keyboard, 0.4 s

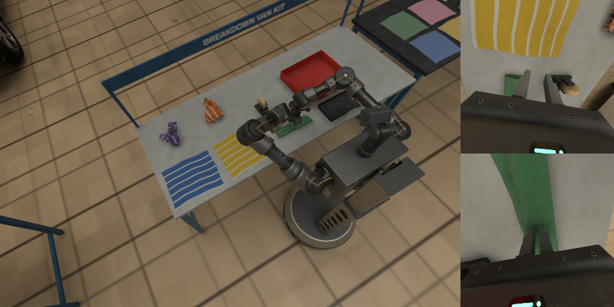R 287 1379 889, 0 100 -1, 46 -1 -89, 10. L 113 1261 804, -19 93 32, -46 -38 81, 28. Base. Camera 1407, -8 89 45, 100 9 0

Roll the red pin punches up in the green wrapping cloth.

R> a5 w10
